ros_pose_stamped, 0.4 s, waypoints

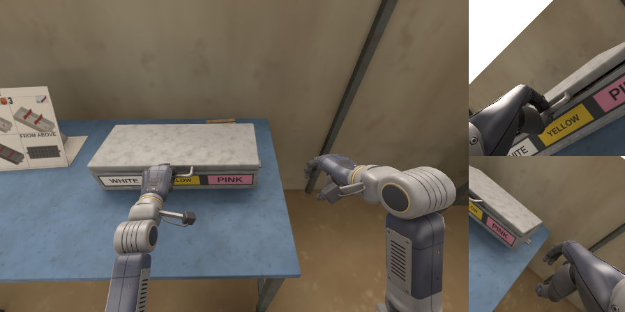R 441 -210 182, 19 11 -98, 96 17 21, 46, tips 15 16 124, 24 77 125, 6 78 125, -10 40 66, -22 39 60. L 526 192 108, 67 1 -74, -74 -1 -67, 0, tips 16 -44 122, 24 -55 126, 5 -52 123, -10 -43 56, -22 -42 51. Base. Head 0 45. Camera 116 -1 616, 70 0 -71, 0 -100 0
right_pose: {position: {x: 0.4406, y: -0.2098, z: 0.1824}, orientation: {x: 0.636, y: 0.764, z: 0.104, w: 0.041}}
right_gripper: {position: 0.0463}
right_thumb: {thumb_x: 0.0149, thumb_y: 0.0162, thumb_z: 0.1243}
right_index: {index_x: 0.0239, index_y: 0.0773, index_z: 0.1254}
right_middle: {middle_x: 0.0065, middle_y: 0.0778, middle_z: 0.1254}
right_ring: {ring_x: -0.0096, ring_y: 0.0399, ring_z: 0.0660}
right_little: {little_x: -0.0217, little_y: 0.0391, little_z: 0.0599}
left_pose: {position: {x: 0.5263, y: 0.1919, z: 0.1083}, orientation: {x: -0.665, y: 0.655, z: -0.250, w: 0.257}}
left_gripper: {position: 0.0000}
left_thumb: {thumb_x: 0.0160, thumb_y: -0.0444, thumb_z: 0.1222}
left_index: {index_x: 0.0236, index_y: -0.0547, index_z: 0.1261}
left_middle: {middle_x: 0.0055, middle_y: -0.0515, middle_z: 0.1235}
left_ring: {ring_x: -0.0102, ring_y: -0.0429, ring_z: 0.0563}
left_little: {little_x: -0.0220, little_y: -0.0421, little_z: 0.0511}
base: {forward: 0.0000, left: 0.0000, turn_left: 0.000}
head: {pan: -0.002, tilt: 0.786}

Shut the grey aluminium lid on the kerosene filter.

right_pose: {position: {x: 0.4402, y: -0.2094, z: 0.1832}, orientation: {x: 0.636, y: 0.764, z: 0.104, w: 0.041}}
right_gripper: {position: 0.0461}
right_thumb: {thumb_x: 0.0150, thumb_y: 0.0171, thumb_z: 0.1243}
right_index: {index_x: 0.0242, index_y: 0.0777, index_z: 0.1255}
right_middle: {middle_x: 0.0064, middle_y: 0.0777, middle_z: 0.1254}
right_ring: {ring_x: -0.0097, ring_y: 0.0399, ring_z: 0.0655}
right_little: {little_x: -0.0215, little_y: 0.0391, little_z: 0.0600}
left_pose: {position: {x: 0.5239, y: 0.1905, z: 0.0984}, orientation: {x: -0.664, y: 0.656, z: -0.250, w: 0.257}}
left_thumb: {thumb_x: 0.0184, thumb_y: -0.0655, thumb_z: 0.1120}
left_index: {index_x: 0.0201, index_y: -0.0396, index_z: 0.1196}
left_middle: {middle_x: 0.0054, middle_y: -0.0442, middle_z: 0.1185}
left_ring: {ring_x: -0.0106, ring_y: -0.0424, ring_z: 0.0557}
left_little: {little_x: -0.0216, little_y: -0.0421, little_z: 0.0512}
base: {forward: 0.0001, left: -0.0005, turn_left: 0.000}
head: {pan: -0.012, tilt: 0.786}
